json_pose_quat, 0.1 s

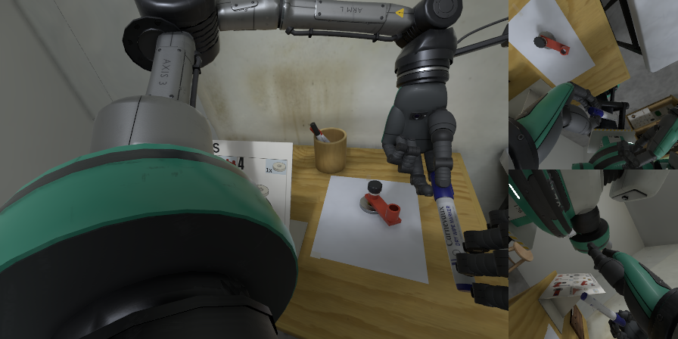R 317 120 209, -41 72 -56, -69 16 71, 0, tips 64 96 79, 23 80 105, 4 84 111, -14 79 106, -32 69 91. L 397 218 224, -61 -73 -31, -18 -25 95, 9, tips 15 -35 124, 24 -62 125, 6 -57 125, -10 -42 56, -22 -41 51. Base. Head 67 32. Camera 130 83 462, 20 78 -59, 90 -39 -20
{"right": {"position": [0.317, 0.120, 0.209], "rotation": [0.005, -0.449, 0.760, 0.470], "gripper": 0.000, "thumb": [0.064, 0.096, 0.079], "index": [0.023, 0.080, 0.105], "middle": [0.004, 0.084, 0.111], "ring": [-0.014, 0.079, 0.106], "little": [-0.032, 0.069, 0.091]}, "left": {"position": [0.397, 0.218, 0.224], "rotation": [0.551, 0.764, -0.267, -0.204], "gripper": 0.009, "thumb": [0.015, -0.035, 0.124], "index": [0.024, -0.062, 0.125], "middle": [0.006, -0.057, 0.125], "ring": [-0.010, -0.042, 0.056], "little": [-0.022, -0.041, 0.051]}, "base": [0.000, 0.000, 0.000], "head": [1.175, 0.560]}

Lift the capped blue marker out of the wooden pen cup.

{"right": {"position": [0.317, 0.120, 0.210], "index": [0.023, 0.081, 0.106], "little": [-0.031, 0.070, 0.091]}, "left": {"position": [0.397, 0.214, 0.222], "rotation": [0.557, 0.758, -0.265, -0.210], "gripper": 0.000, "thumb": [0.016, -0.048, 0.119], "index": [0.023, -0.053, 0.122], "middle": [0.005, -0.052, 0.122], "little": [-0.021, -0.040, 0.051]}}
